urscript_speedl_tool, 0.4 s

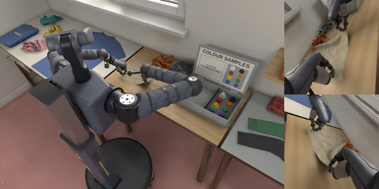R -85 959 967, 0 100 0, -9 0 100, 0, tips 15 41 123, 16 55 124, 7 45 63, -10 43 56, -22 42 51. L -252 982 1088, 0 100 -1, -98 0 -18, 0, tips 14 -44 122, 17 -52 123, 7 -45 63, -10 -43 56, -22 -41 51. Base. Camera 1006, -8 75 66, 99 11 0

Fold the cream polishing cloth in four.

speedl(in_tool([0.000, 0.000, 0.000, 0.00, 0.00, 0.00]), a=5) # right
rq_move(255) # right
set_thumb([0.000, 0.000, 0.000]) # right
set_index([0.000, 0.000, 0.000]) # right
set_middle([0.000, 0.000, 0.000]) # right
set_ring([0.000, 0.000, 0.000]) # right
set_little([0.000, 0.000, 0.000]) # right
speedl(in_tool([0.000, 0.000, -0.041, 0.00, 0.00, 0.00]), a=5) # left
rq_move(255) # left
set_thumb([-0.006, 0.051, 0.030]) # left
set_index([-0.010, -0.046, 0.032]) # left
set_middle([-0.002, 0.003, 0.029]) # left
set_ring([0.001, 0.004, 0.024]) # left
set_little([0.001, 0.005, 0.020]) # left
set_base([0.000, 0.000, 0.000])
